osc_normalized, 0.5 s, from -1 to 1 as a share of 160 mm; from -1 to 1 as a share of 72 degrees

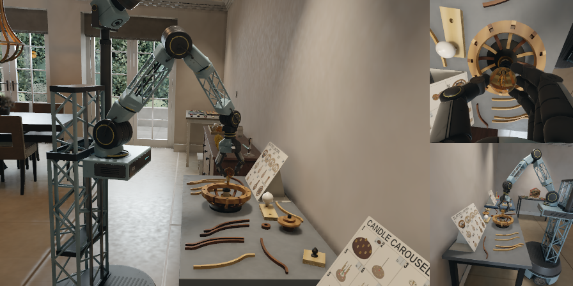R 594 204 195, 5 2 -100, -98 -19 -5, 50, tips 0 -34 176, 30 27 177, 0 39 179, -30 27 177. Base. Camera 655 -1475 674, -8 98 -20, 99 10 5

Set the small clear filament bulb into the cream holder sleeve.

[-0.029, 0.010, -0.072, -0.005, -0.002, 0.112, 0.55, 0.000, 0.000, 0.000, 0.000, 0.000, 0.000, 0.000, 0.000, 0.000, 0.000, 0.000, 0.000, 0.000, 0.000, 0.000]
